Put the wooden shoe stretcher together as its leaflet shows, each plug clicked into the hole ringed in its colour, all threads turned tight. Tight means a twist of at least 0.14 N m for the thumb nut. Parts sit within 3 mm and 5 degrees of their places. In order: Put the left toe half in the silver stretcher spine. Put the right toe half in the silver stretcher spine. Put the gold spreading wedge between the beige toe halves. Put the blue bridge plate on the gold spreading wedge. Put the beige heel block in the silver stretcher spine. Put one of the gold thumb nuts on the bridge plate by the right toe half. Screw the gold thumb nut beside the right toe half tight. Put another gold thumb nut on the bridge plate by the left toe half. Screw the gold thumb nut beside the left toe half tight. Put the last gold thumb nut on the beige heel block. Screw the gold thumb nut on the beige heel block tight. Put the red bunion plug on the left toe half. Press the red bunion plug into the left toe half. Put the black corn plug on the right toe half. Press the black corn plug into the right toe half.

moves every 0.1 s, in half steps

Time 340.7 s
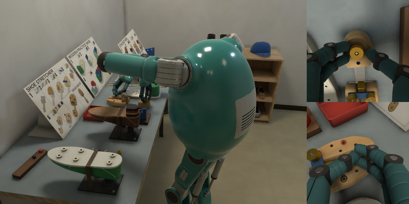C528 R443696639447561441425499566000t500495644i512503646m488503645e544650647 L489693619500600500456500410025t500522646i512479647m488479646e447615559

L500500500500418500500e500498500
L500500498500400500500
L500500500500396500500
L502502500500396500500
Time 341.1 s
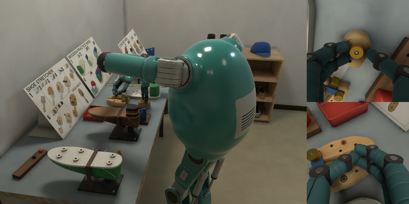C528 R443696639447561441425499566000t500495644i512503646m488503645e544650647 L489693619500600501521501402026t500522646i512479647m488479646e447615559

L502500500500396500500
L502500500500396500500
L500502500500396500500
L502502500500396500500
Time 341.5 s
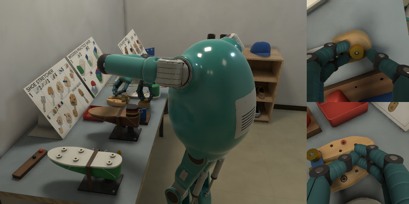C528 R443696639447561441425499566000t500495644i512503646m488503645e544650647 L489693619500600501583501444026t500522646i512479647m488479646e447617559

L500500502500394500500
L500500502500396500500
L500500500500396500500
L500500500500396500500
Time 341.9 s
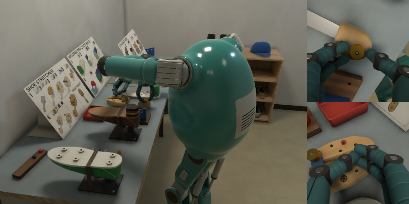C528 R443696639447561441425499566000t500495644i512503646m488503645e544650647 L490693619500600501600500509026t500522646i512479647m488479646e447619558

L500500502500394500500
L498502502500396502500
L498502502500396502500
L500500502500396500500
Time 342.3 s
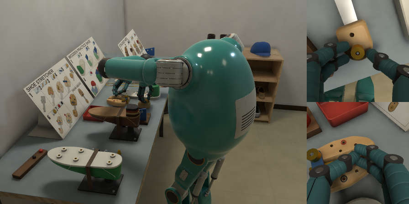C528 R443696639447561441425499566000t500495644i512503646m488503645e544650647 L490693619499600501557500582026t500522646i512479647m488479646e447622558

L500500500500396500500
L498500500500396500500
L498500500500396500500
L498500500500396500500
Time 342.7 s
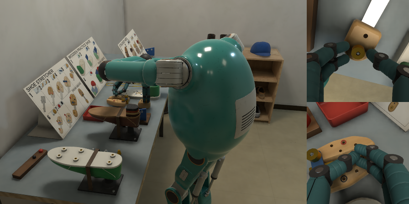C528 R443696639447561441425499566000t500495644i512503646m488503645e544650647 L489693619499600500484500599026t500522646i512479647m488479646e448625558

L498500502500396500500
L498502500498396500500
L498502500500396500500
L498500498500396502500
